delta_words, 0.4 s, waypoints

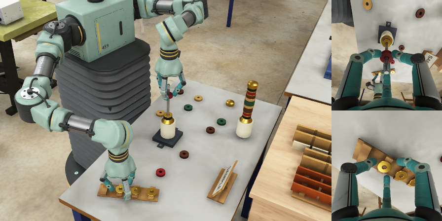R -136 867 711, 0 100 0, 100 0 -8, 52, tips 0 -34 146, 29 17 147, -29 17 147. L 14 676 983, 0 100 0, 99 0 17, 26, tips 0 21 146, 19 -11 146, -19 -10 145. Base. Camera 888, 0 61 79, 100 -1 0

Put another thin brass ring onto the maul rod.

R right 0 open 1t500500501i500500500m500500500 L down 41 tipaway 0 close 15t500489495i486509493m514508493
